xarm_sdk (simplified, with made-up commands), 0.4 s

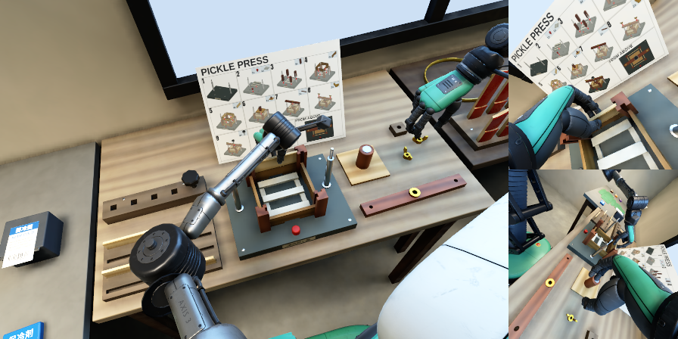R 494 -296 197, 0 0 -100, -4 100 0, 43, tips 15 18 125, 24 76 126, 6 76 126, -10 40 66, -22 39 60. L 590 54 112, -7 1 -100, -100 -2 7, 7, tips 15 -35 125, 25 -56 126, 7 -57 126, -10 -43 56, -22 -42 51. Base. Camera 70 183 796, 59 -6 -81, -24 -97 -10
right.set_servo_cartesian([494.4, -296.2, 196.6, 179.9, -0.2, -177.6])
right.set_gripper_position(381)
right.move_thumb(15.1, 18.0, 124.7)
right.move_index(23.8, 76.0, 125.8)
right.move_middle(6.2, 75.9, 125.7)
right.move_ring(-9.8, 39.9, 65.9)
right.move_little(-21.5, 38.7, 59.8)
left.set_servo_cartesian([589.8, 54.2, 111.7, 176.3, 0.4, -88.8])
left.set_gripper_position(60)
left.move_thumb(15.2, -34.6, 124.7)
left.move_index(24.8, -56.1, 126.1)
left.move_middle(6.6, -56.8, 125.6)
left.move_ring(-10.4, -42.7, 56.2)
left.move_little(-22.0, -42.1, 51.1)
base.move(0.0, 0.0, 0.0)

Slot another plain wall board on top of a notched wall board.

right.set_servo_cartesian([494.3, -296.3, 196.7, 179.9, -0.2, -177.6])
right.move_thumb(15.2, 18.0, 124.7)
right.move_little(-21.1, 39.2, 59.5)
left.set_servo_cartesian([567.6, 67.9, 157.9, 176.3, 0.4, -88.8])
left.set_gripper_position(173)
left.move_thumb(15.2, -29.1, 124.7)
left.move_index(24.6, -63.5, 126.0)
left.move_middle(6.5, -63.2, 125.5)
left.move_ring(-10.4, -40.7, 60.2)
left.move_little(-22.0, -42.1, 54.1)
base.move(-0.1, 0.0, 0.0)
